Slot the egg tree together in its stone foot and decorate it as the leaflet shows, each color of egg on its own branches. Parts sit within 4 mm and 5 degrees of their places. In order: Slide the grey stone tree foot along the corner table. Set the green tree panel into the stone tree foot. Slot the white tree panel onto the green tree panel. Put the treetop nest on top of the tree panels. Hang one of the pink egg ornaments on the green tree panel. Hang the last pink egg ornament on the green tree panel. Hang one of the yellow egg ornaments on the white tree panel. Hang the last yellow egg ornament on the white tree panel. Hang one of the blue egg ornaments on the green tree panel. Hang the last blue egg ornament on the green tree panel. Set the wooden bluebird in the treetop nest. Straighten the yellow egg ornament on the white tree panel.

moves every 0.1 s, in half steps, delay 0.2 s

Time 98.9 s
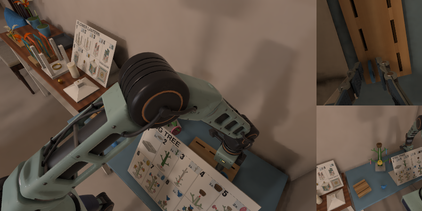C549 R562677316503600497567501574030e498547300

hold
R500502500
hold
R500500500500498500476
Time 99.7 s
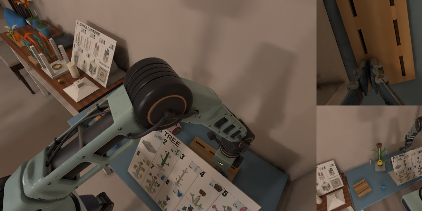C549 R562680316503600497566501575006e499549300

hold
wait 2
R500478500
R500454500
R498428505
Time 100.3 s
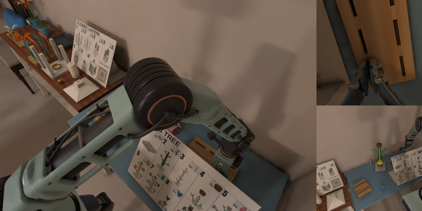C549 R562680316503600497567501575005e498548300

R494412512
R487404528
R481406544
R477412559e456468519
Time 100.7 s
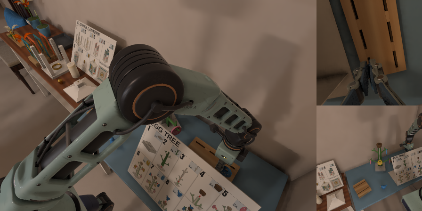C549 R561666317504600497567500575005e494541298

R473418568
R471422574
R472426575
R471430578500498500500
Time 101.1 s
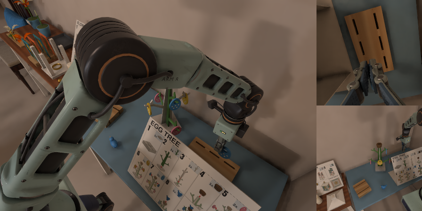C549 R556644331503600496567500575005e482532302

R470432581500494500500
R466436582501490502500
R464438583501486502500
R462442584501484502500
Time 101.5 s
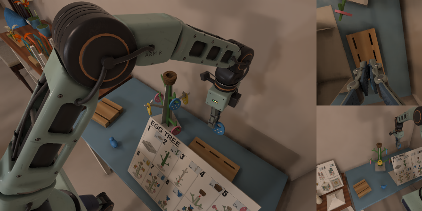C549 R549629348504600496564500577005e477530306

R460444583501482502500
R458448584500478500500
R454452586500476500500
R450458586501474502500
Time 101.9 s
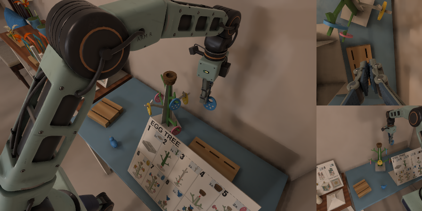C549 R541616366503600497554501584005e474532312

R448464582501470502500
R445472579501468502500
R441480577501466502500
R441488572501466502500
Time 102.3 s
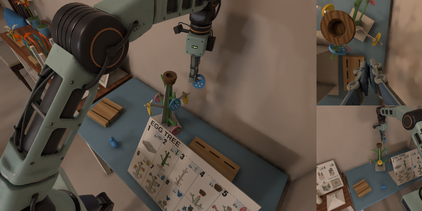C549 R531607385503600498535501594005e472537320

R439494568501464502500
R435504564501464502500
R433514558501464502500
R430526553501464502500
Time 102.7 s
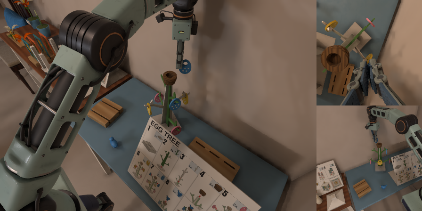C549 R518605400502600499509501600005e469543328

R427536548501466502500
R427550532500468500500e466492512
R434560514500470500500e469478499
R456560487501474502500e482466480
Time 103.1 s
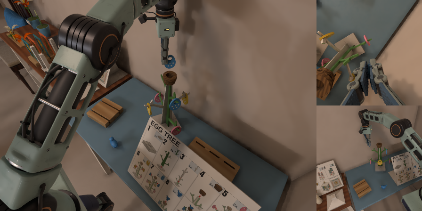C549 R502611411501600499483501598005e463545332

R482550467501480502500
R501536460501490502500
R506520466500496500500
R506508480
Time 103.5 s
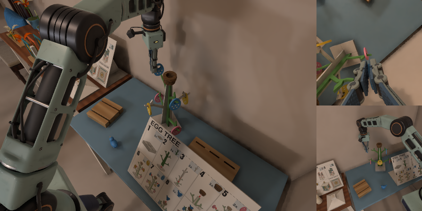C549 R494622409501600499467501594005e461539329

hold
hold
hold
R505500491499498503500
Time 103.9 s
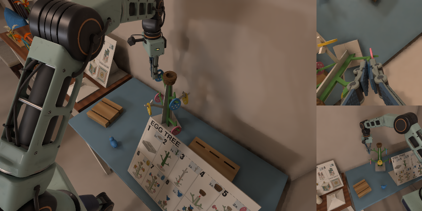C549 R495625404501600499465501594005e461536326

R512500483500498504500
R514502478
R509504478
R506508480
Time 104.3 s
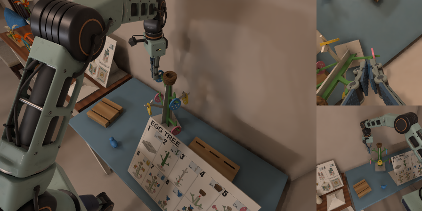C549 R497625402499600499464500593005e462535324

R506514484
R507514486
R506512488
R505508491
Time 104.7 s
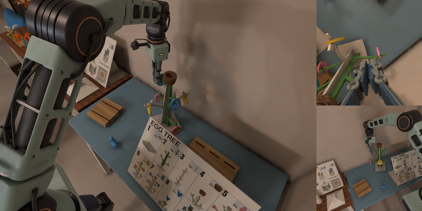C549 R498627398499600499464500593005e463533322

R504506494
R502502495
hold
hold
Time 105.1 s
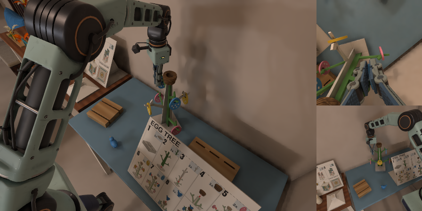C549 R499628396500600500464500593005e463532321

R500502500500500500516
hold
hold
hold
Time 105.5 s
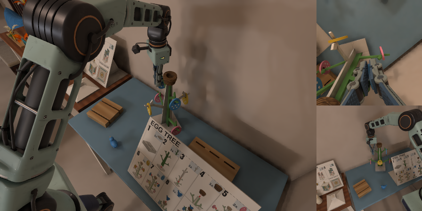C549 R499629396500600500464500593008e463532320

hold
hold
R500478500
R499456498500502500500
R493434494500506500500
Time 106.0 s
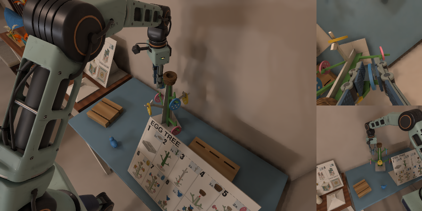C549 R499628396500600499464500593022e463532320

R483430488501514497540
R459468473502526495540
R437520457501536493540
R430550451501540493534
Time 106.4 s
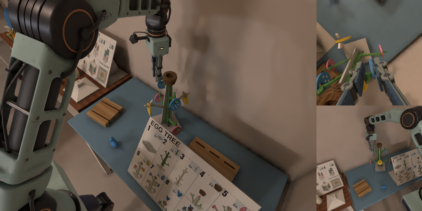C549 R497615394501600501472500596027e458526315

R431560453501540493500
R432562455500542491500
R433560457498544492500
R433556457498546492500
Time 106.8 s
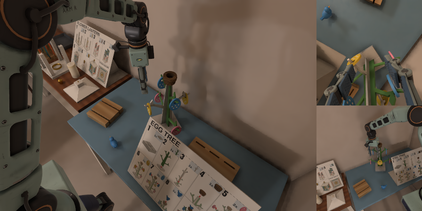C549 R481626383507600500501500600066e447519308

R432556455498548492500
R428554455498548492500
R428552455497546493500e455502512
R427550453495546494500
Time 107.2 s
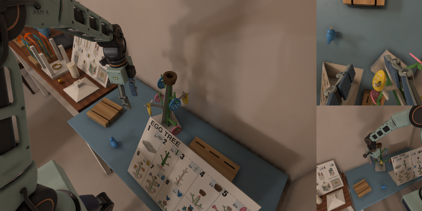C549 R467639374514599496536499593066e439517308

R427550453495544494500
R430556451495540494500
R438560452494536496500
R457564461495530498500
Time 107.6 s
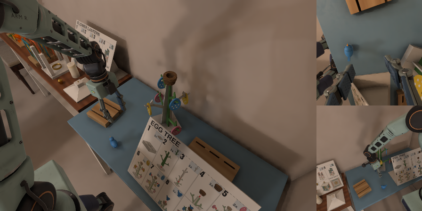C549 R453648365516598488561499579066e432518311

R476562472497522499500
R494552483497512499500
R502538490
R503520496
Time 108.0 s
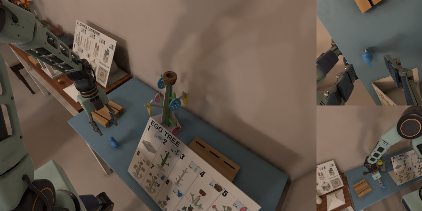C549 R443663356516597481578499562066e426524320

hold
hold
R506512493
R510528489
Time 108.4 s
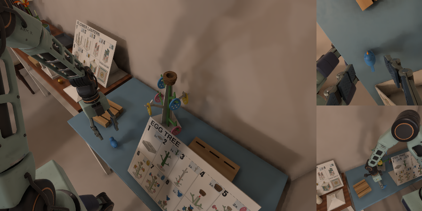C549 R443667355516597480579500562066e426525322

R513544485
R516554486
R514554487
R510548489500500500488
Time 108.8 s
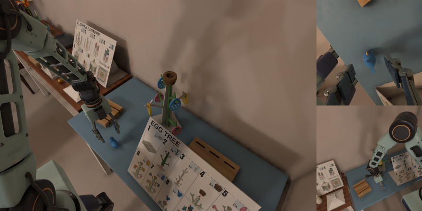C549 R445674353516597480579500562066e427530327

R505538491
R504526494
R503512496
hold
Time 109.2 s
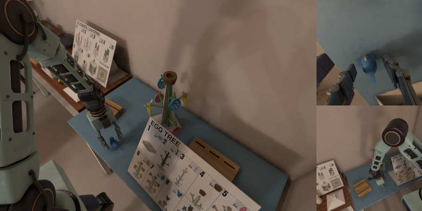C549 R447683351516597480579500562055e427534332

hold
R500500500500500500460
R500500500500500500460
R500500500500500500460
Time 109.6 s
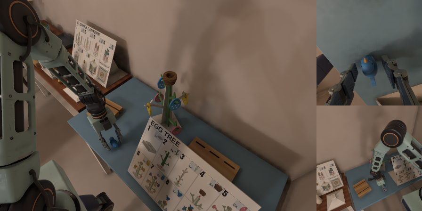C549 R447685350516597480579500562054e427535332

R498500501500500500460
R500500500500500500469
hold
hold
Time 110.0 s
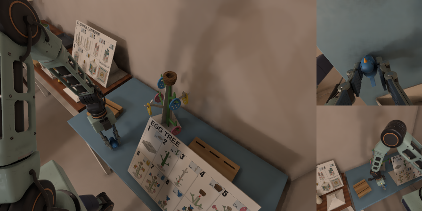C549 R447685350516597480579500562030e427535332

hold
R500478500500504500500
R501454502500510500500
R506432504501520502500
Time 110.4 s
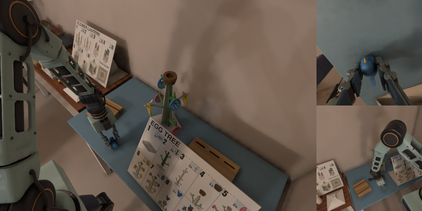C549 R447683350516597480579500561030e428534331

R514418507500530500500
R522406509500536500500e511456444
R527402511498540501500
R531402514498542501500
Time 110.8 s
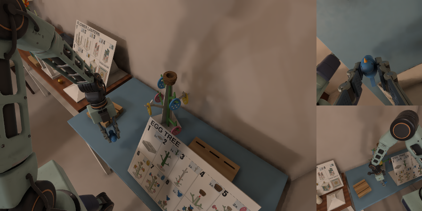C549 R450666352511597478590499544030e430524320

R537406518498546501500
R537412518500550500500
R537418518500552500500
R540424519500554500500
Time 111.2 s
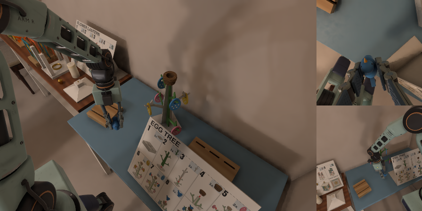C549 R456648354504597476599500516030e433519312

R540430519498556501500
R538438520498556501500
R537442518500558500500
R537446518500558500500
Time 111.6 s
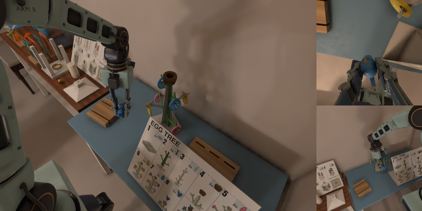C549 R465630359493597477596500471030e437517308

R537448518500558500500
R535454517500556500500
R535456517502556499500
R535458517502558499500e506502504
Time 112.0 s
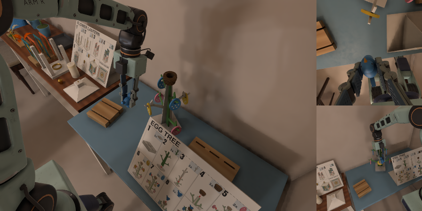C549 R472620362485597481578500437030e439517307

R533458518501558502500e504504505
R533460518500556500500
R535462517500556500500
R535462517502556499500
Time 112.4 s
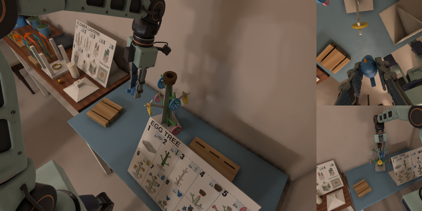C549 R480609366478597491540500408030e441518308

R535464517502556499500
R535462517502558499500
R535462519500558500500
R537464518500556500500
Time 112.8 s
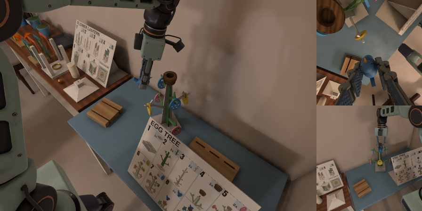C549 R488601370477597501497501400030e443518308

R538464520502556499500
R540464519502556499500
R540464519502558499500
R543464522502558499500
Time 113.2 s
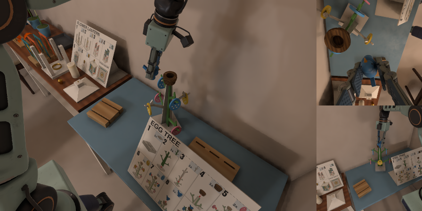C549 R495594374479597510461501408030e445518308

R543466522500556500500
R543474522500556500500
R543488520502554499500
R532508516502548499500e493506514
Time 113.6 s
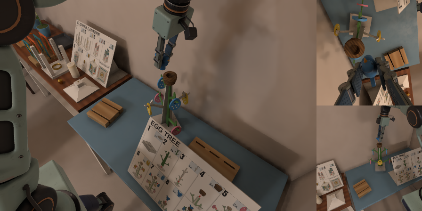C549 R505587378485597517426500433030e446520310

R522526509502540499500
R510536506500524500500
R504534503500512500500
R501520502
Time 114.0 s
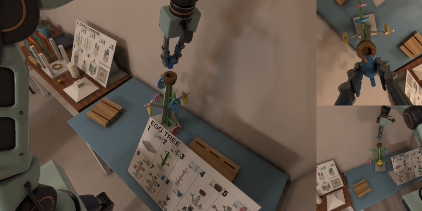C549 R511590381491597522408501461030e446521313

R500506500
hold
hold
R498506501
R499514503
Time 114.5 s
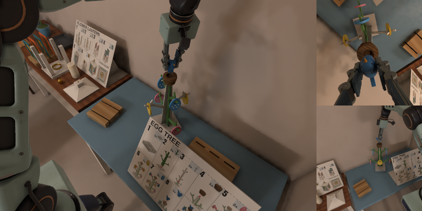C549 R511593381492597522407501463030e446521314

R499522503501500502500
R499526503
R499526503501500502500
R498522501
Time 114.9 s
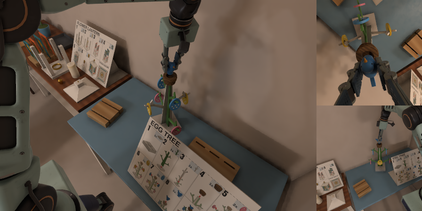C549 R511597382491597522407500463030e446522314

R500518500
R500512500
R500506500
hold
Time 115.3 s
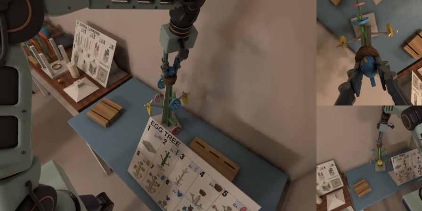C549 R511601382491597523407500463030e446522315

hold
R500500500500500500520
hold
hold
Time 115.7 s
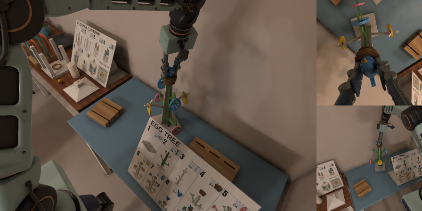C549 R511602382491597523407500463030e446523315

hold
R502496499
R502480495
R504460489
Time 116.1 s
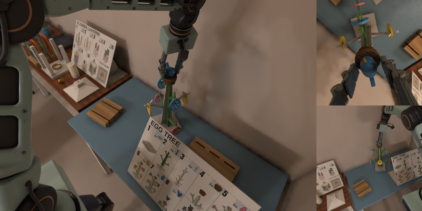C549 R511602382491597523407500463050e446523315

R506438484
R504424480500500500531
R493418470
R479420459
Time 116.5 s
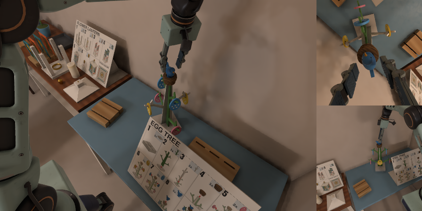C549 R512591379491597523407500463050e446521313

R472432460
R472446465
R479460474
R487470482
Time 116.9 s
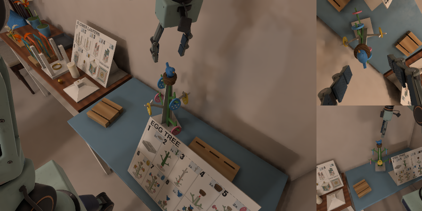C549 R507574371491597523407500463081e442515302

R494484492
hold
hold
hold
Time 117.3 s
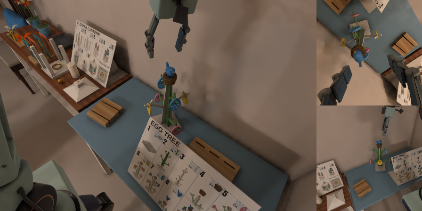C549 R505570368491597523407500463081e442514299

R515514508498500501460
R533528518496500500460
R555538532489500496460e532540571
R568542541486502493460
